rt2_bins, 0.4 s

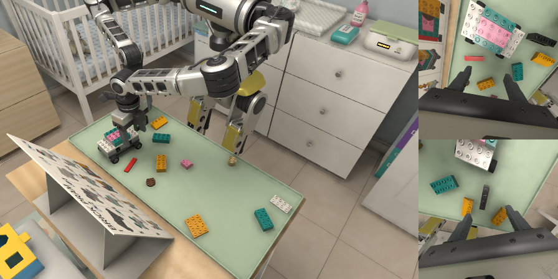R 351 -116 98, 0 -1 -100, 57 -82 1, 76. L 464 24 114, 0 -1 -100, -97 -24 0, 72. Base. Camera 789 657 787, -52 -48 -71, -71 71 4

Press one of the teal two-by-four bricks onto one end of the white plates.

0 128 197 119 129 128 140 80 109 201 119 128 127 163 89 128 128 128
